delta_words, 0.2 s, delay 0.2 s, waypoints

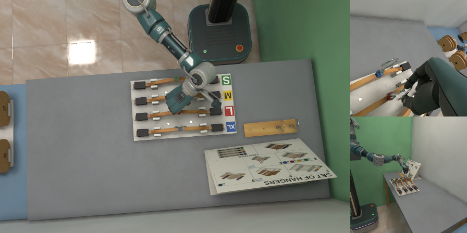R 10 1147 186, 0 100 0, -79 0 -61, 3, tips 11 33 123, 16 59 125, 7 43 71, -10 41 63, -22 39 57. Base. Camera 2119, 0 99 13, 100 1 0

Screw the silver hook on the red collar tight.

R down 1 away 1 cw 13 open 2t503499501i499502500m500500501r500500501l500500500 B501499500
